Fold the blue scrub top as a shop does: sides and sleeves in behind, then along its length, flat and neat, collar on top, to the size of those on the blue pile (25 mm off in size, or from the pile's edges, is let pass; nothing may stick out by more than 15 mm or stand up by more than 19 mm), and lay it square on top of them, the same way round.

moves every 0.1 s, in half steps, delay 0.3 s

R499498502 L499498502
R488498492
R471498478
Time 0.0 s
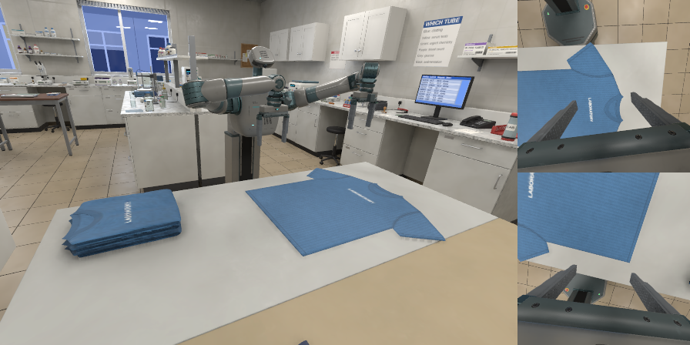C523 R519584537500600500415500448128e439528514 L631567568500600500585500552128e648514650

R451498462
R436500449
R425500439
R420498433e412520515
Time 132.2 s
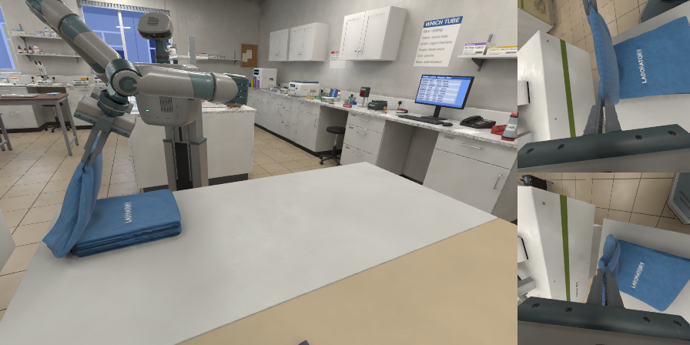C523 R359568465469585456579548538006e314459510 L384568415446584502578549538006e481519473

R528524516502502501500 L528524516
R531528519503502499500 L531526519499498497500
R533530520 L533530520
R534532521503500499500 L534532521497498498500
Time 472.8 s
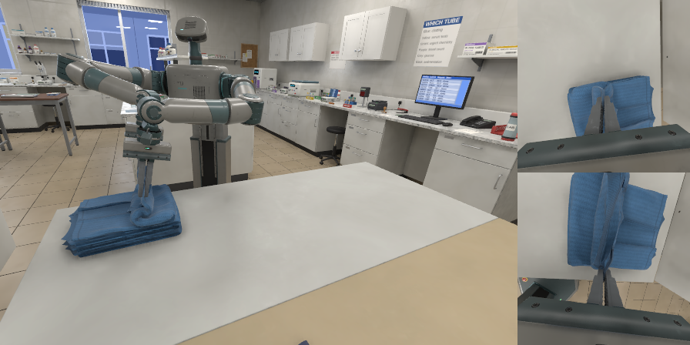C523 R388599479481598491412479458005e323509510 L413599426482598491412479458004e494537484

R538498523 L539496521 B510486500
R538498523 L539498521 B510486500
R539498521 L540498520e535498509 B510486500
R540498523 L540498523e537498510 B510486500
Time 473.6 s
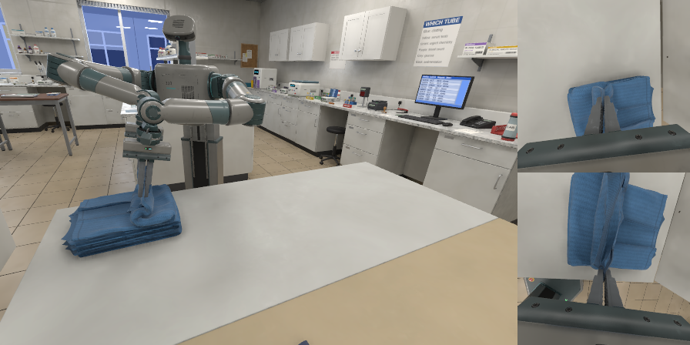C523 R388599479481598491412479458005e321509500 L414599426482598491412479458004e496537482

R539500524 L540498523 B510485500
R539500524 L540498523 B511485500
R542500524 L542498524 B511485500
R542498524 L542498524 B510486500
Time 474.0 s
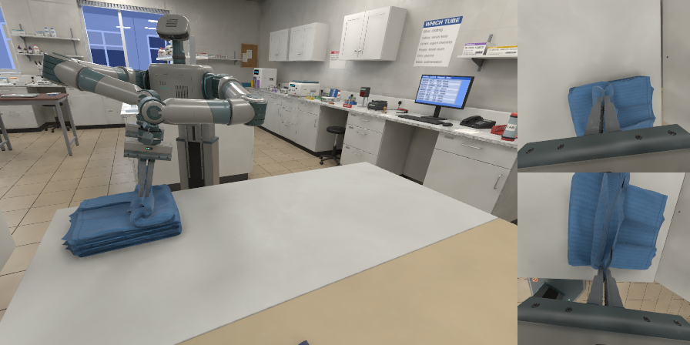C523 R389599479481598491412479458005e320510496 L414599426482598491412479458004e496537481

R542498524 L542498524 B510486500
R542496524 L542496524 B510485500
R540498523 L540498523 B510485500
R539498521 L539498521 B510486499
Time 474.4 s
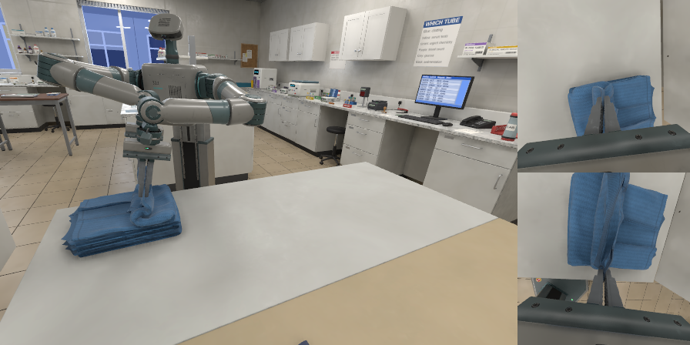C523 R389599479481598492412479458005e320510492 L414599426482598491411480458004e496537481

R539498521 L539498521 B510486499
R540498523 L539498521 B510486500
R538498523 L539498521 B510486500
R538498523 L539496521 B510487500
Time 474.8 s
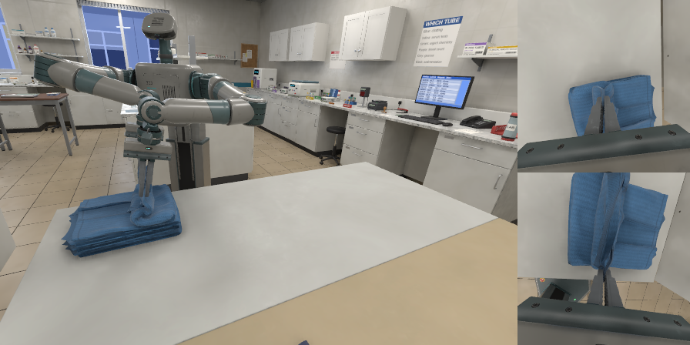C523 R389599480481598491412479458005e320510488 L414599426482598491411480459004e495537481

R536498522 L537496520 B509487500
R537498520 L537496520 B509487500
R536498522 L536498522 B509487500
R534498521 L534498521 B508488500
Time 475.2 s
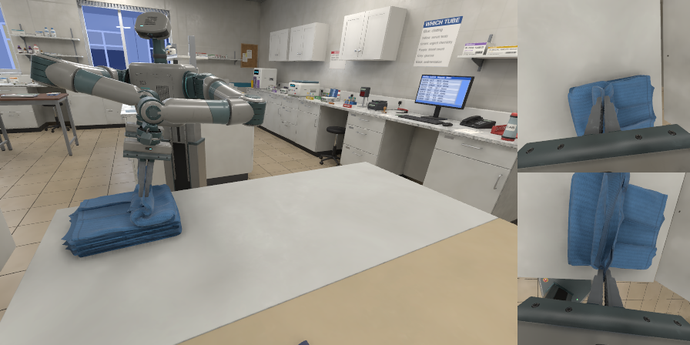C523 R389599480481598491412479458005e320511485 L414599426482598491411480459004e495537482

R533498520 L534498518 B508488500
R533498520 L533498520 B508489500
R531498519 L531498519 B508489500
R530498516 L529498517 B507489500
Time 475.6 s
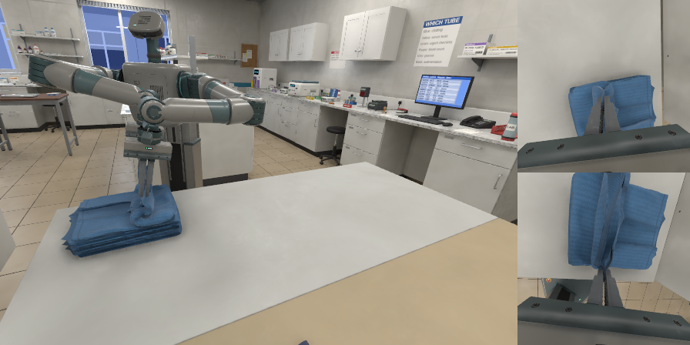C523 R389599480481598491412479458005e320511483 L414599427482598491411480459004e494536483

R529498517 L528498516 B507490500
R526498515 L528496516 B507491500
R526498515 L526498515 B507491500
R524498514 L527498514 B506491500
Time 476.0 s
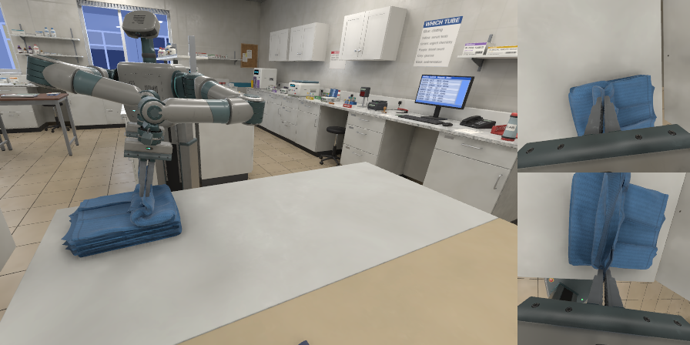C523 R389599480481598491412479458005e320512481 L414599427482598491411480459004e494536484

R522498515 L523498513 B506492500
R520498516 L520496513 B505492500
R520498513 L520496513 B505493500
R518498512 L518498512 B504493500
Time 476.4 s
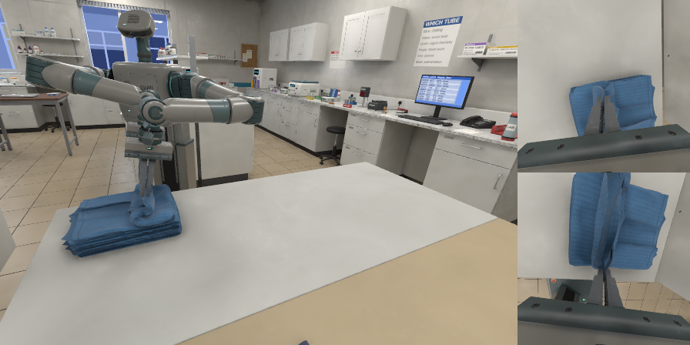C523 R389599480481598491412479458005e320512479 L414599427482598491411480459004e493536485

R517498511 L517496511 B504494500
R515500510 L515498510 B504495500
R512498511 L513496509 B504496500
R512498508 L512498508 B503496500
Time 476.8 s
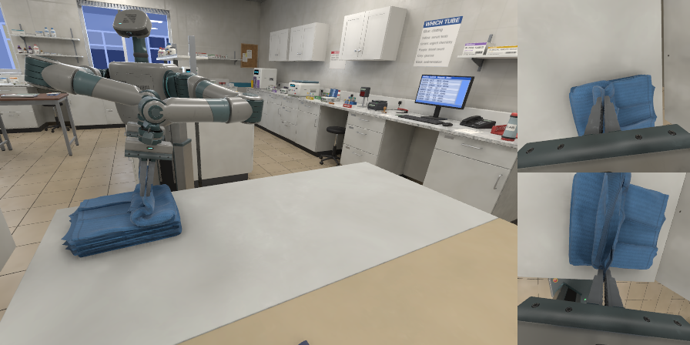C523 R389599480481598491412479458005e320512479 L414599427482598491411480459004e493536487

R509498508 L510498507 B502496500
R507498507 L507498507 B502497500
R504498508 L505496506 B502497500
R504498505 L504498505
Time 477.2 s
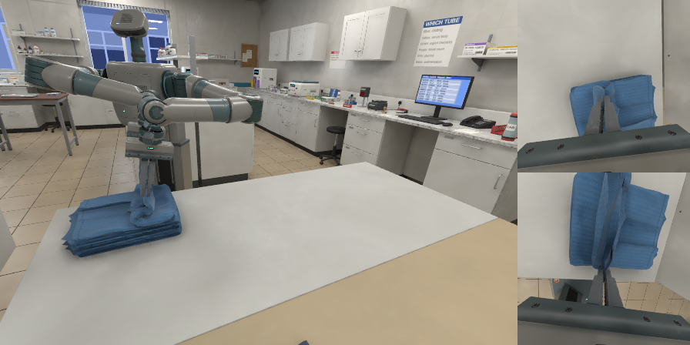C523 R390599480481598491412479458005e320513478 L415599427482598491411480459004e492536487

hold
hold
hold
hold
